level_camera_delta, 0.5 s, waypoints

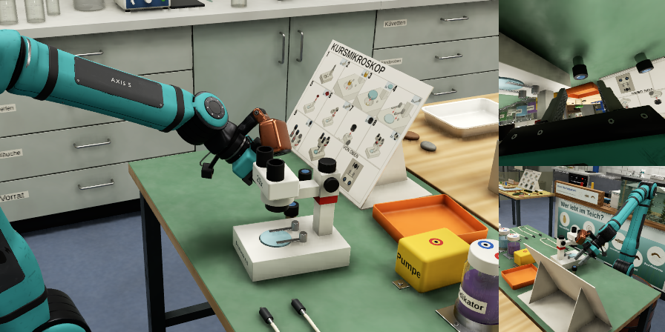R 76 603 1166, 73 68 2, -4 0 100, 57. Camera 685, 1 43 90, 100 -1 0

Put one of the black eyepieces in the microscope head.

R521540501
